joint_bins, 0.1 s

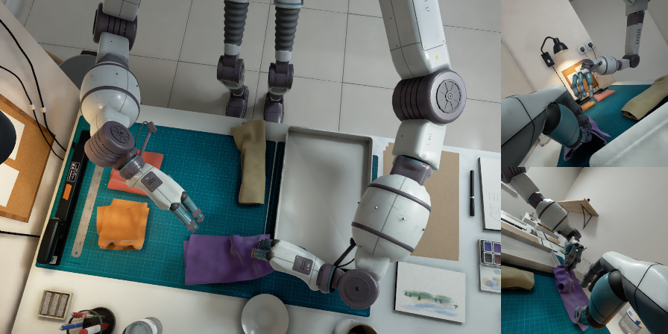R joints 41 25 -15 104 67 -55 -37, 732 -91 109, 30 39 -87, 52 70 49, 43, tips 21 27 153, 30 90 155, 5 91 154. L joints 81 30 -63 52 133 -80 -95, 792 110 78, -13 -53 -84, 12 83 -54, 0, tips 21 -46 154, 30 -64 155, 5 -61 154. Torso joints 466. Base. Camera 871 78 1038, -29 -3 -96, -14 99 1

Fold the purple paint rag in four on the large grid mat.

133 124 124 118 128 129 124 77 128 123 129 128 129 129 128 128 129 128 128 128 127 128 128 128 0 128 128 128 128 128 128 128 128 128 128 128 128 128
